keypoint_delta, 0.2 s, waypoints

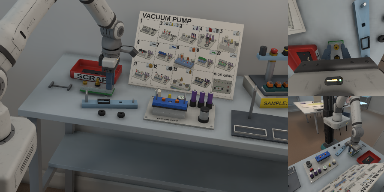R -69 820 1650, 1 100 1, -15 1 -99, 33. Base. Camera 863, 3 46 89, 100 -7 0

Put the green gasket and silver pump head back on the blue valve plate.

R500500499497501484502501518
